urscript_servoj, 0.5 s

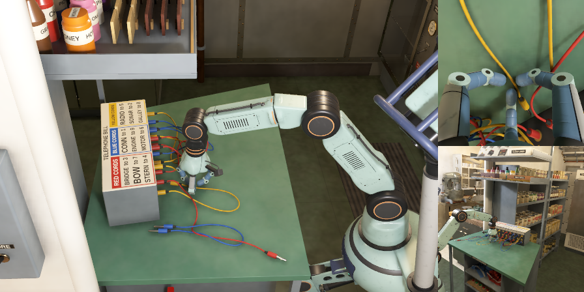R joints 10 21 75 3 69 -32, 556 -86 8, 4 0 -100, 93 36 4, 20, tips 0 -17 132, 15 9 132, -17 10 134. Torso joints 82. Base. Camera 534 1001 1112, -4 -76 -65, -100 4 2
servoj([0.1676, 0.3645, 1.3060, 0.0483, 1.2074, -0.5524])
rq_move(219)
set_thumb([0.000, -0.017, 0.132])
set_index([0.015, 0.009, 0.132])
set_middle([-0.017, 0.010, 0.134])
set_torso([0.082])
set_base([0.000, 0.000, 0.0000])

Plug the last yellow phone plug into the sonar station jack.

servoj([0.1671, 0.3723, 1.3220, 0.0495, 1.1845, -0.5534])
set_thumb([0.000, -0.016, 0.132])
set_index([0.014, 0.008, 0.132])
set_middle([-0.015, 0.009, 0.134])
